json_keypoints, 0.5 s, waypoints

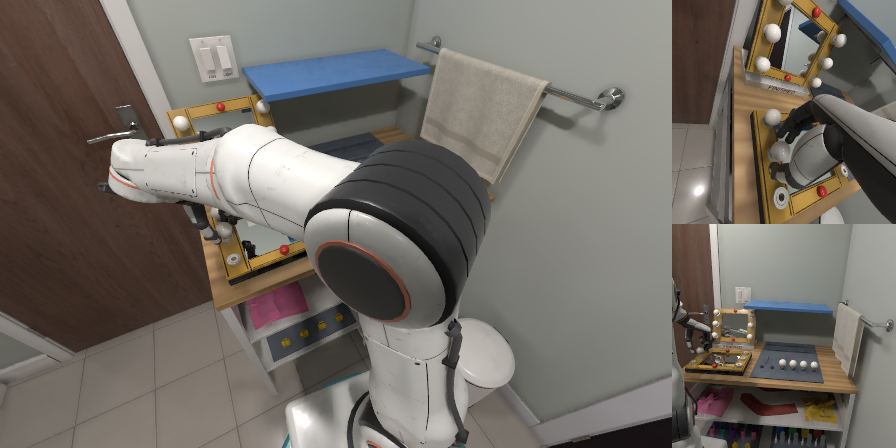R 571 238 88, -2 -1 -100, 89 -46 -1, 50, tips 21 31 176, 34 101 178, 9 102 178, -14 58 93, -30 56 85. Base. Head -20 45. Camera 18 130 584, 67 -24 -71, -34 -94 0
{"arm": {"points": [573.1, 239.6, 207.7, 540.3, 254.4, 88.1, 601.9, 222.2, 87.4], "thumb": [21.3, 30.9, 176.4], "index": [34.1, 101.4, 177.8], "middle": [8.8, 102.2, 178.2], "ring": [-14.3, 57.6, 93.5], "little": [-30.2, 55.6, 84.6]}, "base": [0.0, 0.0, 0.000], "head": [-0.342, 0.784]}

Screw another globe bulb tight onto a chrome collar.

{"arm": {"points": [569.7, 237.0, 209.8, 534.2, 231.1, 90.1, 602.9, 243.0, 89.4], "thumb": [21.5, 30.7, 176.7], "middle": [8.8, 102.1, 178.2], "ring": [-14.4, 57.3, 93.6], "little": [-29.7, 55.7, 84.7]}, "head": [-0.341, 0.784]}
